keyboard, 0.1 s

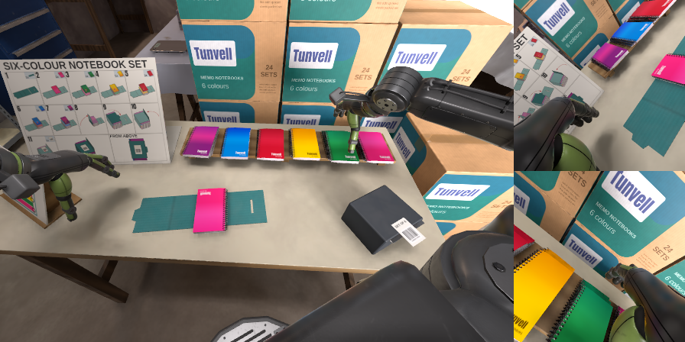R 245 408 504, -1 100 3, 0 -3 100, 96, tips 15 -29 113, 21 122 113, 4 123 115, -12 124 111, -29 119 91. L -352 395 285, 1 100 2, -32 2 -95, 96, tips 15 12 123, 21 -106 124, 4 -106 125, -13 -107 122, -28 -104 102. Base. Camera 1321, 0 75 66, 100 0 0

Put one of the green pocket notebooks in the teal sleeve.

R> f1 w1
